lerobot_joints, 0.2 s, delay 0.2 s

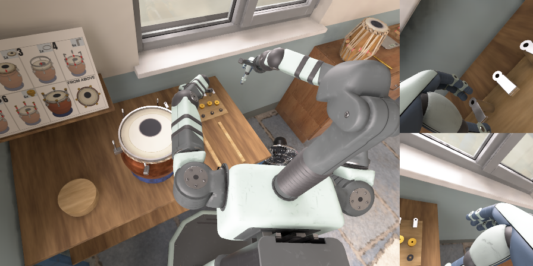R joints 127 2 53 76 50 -7 5, 626 -5 320, 5 23 -97, 98 -22 0, 81, tips 13 -10 103, 17 89 104, 3 90 105, -11 90 102. L joints 88 10 50 43 47 8 -18, 683 228 69, -1 0 -100, -88 -48 1, 47, tips 13 -9 105, 20 -69 105, 5 -69 105, -8 -34 56. Torso joints 715. Base. Camera -144 272 1012, 54 -11 -83, 1 -99 13
{"right_j1.pos": 126.7, "right_j2.pos": 2.3, "right_j3.pos": 52.6, "right_j4.pos": 76.1, "right_j5.pos": 49.8, "right_j6.pos": -6.8, "right_j7.pos": 5.5, "right_grip.pos": 100, "right_thumb_x.pos": 12.8, "right_thumb_y.pos": -10.5, "right_thumb_z.pos": 103.3, "right_index_x.pos": 17.5, "right_index_y.pos": 89.0, "right_index_z.pos": 104.3, "right_middle_x.pos": 3.3, "right_middle_y.pos": 89.6, "right_middle_z.pos": 105.3, "right_ring_x.pos": -10.5, "right_ring_y.pos": 89.9, "right_ring_z.pos": 102.2, "left_j1.pos": 88.5, "left_j2.pos": 10.3, "left_j3.pos": 50.1, "left_j4.pos": 43.4, "left_j5.pos": 47.0, "left_j6.pos": 8.2, "left_j7.pos": -18.2, "left_grip.pos": 58, "left_thumb_x.pos": 12.5, "left_thumb_y.pos": -9.5, "left_thumb_z.pos": 104.7, "left_index_x.pos": 20.1, "left_index_y.pos": -68.8, "left_index_z.pos": 105.2, "left_middle_x.pos": 5.5, "left_middle_y.pos": -69.0, "left_middle_z.pos": 105.3, "left_ring_x.pos": -8.4, "left_ring_y.pos": -33.5, "left_ring_z.pos": 55.6, "t1.pos": 715.0, "forward.pos": 0.0, "left.pos": 0.0, "turn_left.pos": 0.0}

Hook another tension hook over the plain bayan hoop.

{"right_j1.pos": 126.7, "right_j2.pos": 2.3, "right_j3.pos": 52.6, "right_j4.pos": 76.1, "right_j5.pos": 49.8, "right_j6.pos": -6.8, "right_j7.pos": 5.5, "right_grip.pos": 100, "right_thumb_x.pos": 13.1, "right_thumb_y.pos": -10.2, "right_thumb_z.pos": 103.2, "right_index_x.pos": 17.2, "right_index_y.pos": 89.1, "right_index_z.pos": 104.1, "right_middle_x.pos": 3.3, "right_middle_y.pos": 89.6, "right_middle_z.pos": 105.3, "right_ring_x.pos": -10.6, "right_ring_y.pos": 89.9, "right_ring_z.pos": 102.2, "left_j1.pos": 86.9, "left_j2.pos": 9.4, "left_j3.pos": 49.6, "left_j4.pos": 41.1, "left_j5.pos": 46.1, "left_j6.pos": 7.7, "left_j7.pos": -18.4, "left_grip.pos": 40, "left_thumb_x.pos": 12.6, "left_thumb_y.pos": -16.7, "left_thumb_z.pos": 104.7, "left_index_x.pos": 20.1, "left_index_y.pos": -60.2, "left_index_z.pos": 105.3, "left_middle_x.pos": 5.4, "left_middle_y.pos": -60.4, "left_middle_z.pos": 105.3, "left_ring_x.pos": -8.4, "left_ring_y.pos": -33.5, "left_ring_z.pos": 55.7, "t1.pos": 715.1, "forward.pos": 0.0, "left.pos": -0.1, "turn_left.pos": 0.0}
